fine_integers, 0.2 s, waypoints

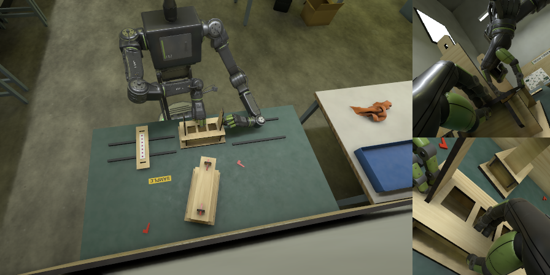R 427 52 87, 4 -2 -100, 100 -9 5, 33, tips 15 22 124, 24 70 125, 7 70 125, -10 43 56, -22 42 51. L 469 169 86, -9 -90 -42, 5 42 -91, 3, tips 15 -38 124, 24 -55 125, 6 -56 125, -10 -42 56, -22 -41 51. Base. Camera 987 -120 1050, -42 16 -89, 28 96 4
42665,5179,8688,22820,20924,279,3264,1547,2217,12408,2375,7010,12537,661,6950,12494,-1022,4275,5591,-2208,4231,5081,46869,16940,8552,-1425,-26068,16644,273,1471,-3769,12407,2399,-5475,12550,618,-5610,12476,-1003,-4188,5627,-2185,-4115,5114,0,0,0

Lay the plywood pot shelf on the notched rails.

42560,5184,8180,22820,20957,238,1775,1647,4517,11808,2273,5996,12336,612,5821,12085,-1056,4224,5575,-2158,4188,5110,46884,16758,7785,-1436,-26143,16458,0,1804,-6290,11283,2088,-4158,11998,511,-4495,11984,-1015,-4207,5614,-2110,-4037,5179,11,-10,0
